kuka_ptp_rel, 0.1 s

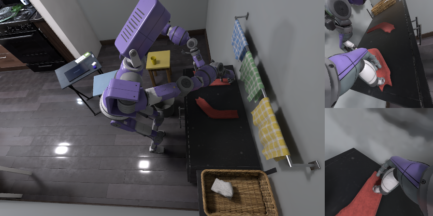R joints 97 -21 -80 25 41 -48 54, 648 189 822, 0 14 -99, 99 12 2, 32, tips 15 23 124, 21 70 125, 4 70 125, -13 71 121. L joints 88 76 -83 101 108 -41 -50, 456 297 821, 0 0 -100, -52 85 0, 32, tips 15 -24 124, 21 -70 125, 4 -71 125, -13 -71 122. Torso joints 407. Base. Camera 338 -596 1750, -14 52 -84, 99 3 -15

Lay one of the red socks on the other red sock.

R: PTP_REL {A1 -0.12, A2 -0.72, A3 0.09, A4 -1.62, A5 0.08, A6 0.84, A7 -0.59}
R: GRIP(32.2)
L: PTP_REL {A1 -0.29, A2 -0.21, A3 -0.01, A4 -0.34, A5 0.14, A6 0.21, A7 -0.34}
L: GRIP(32.0)
